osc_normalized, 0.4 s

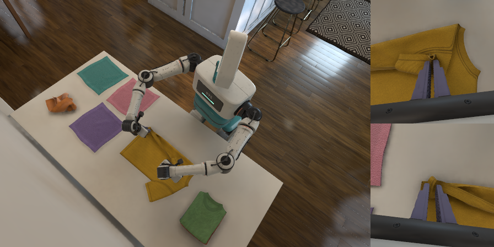R 473 -161 825, -46 -9 -89, -19 98 0, 14. L 479 166 826, -47 -3 -88, -6 100 0, 7. Base. Camera 788 415 2128, -36 -31 -88, -76 64 9

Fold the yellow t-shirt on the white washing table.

[0.118, 0.016, -0.002, 0.023, -0.101, 0.004, 0.78, 0.114, 0.027, -0.003, 0.006, -0.119, 0.003, 0.78, 0.000, 0.000, 0.000]
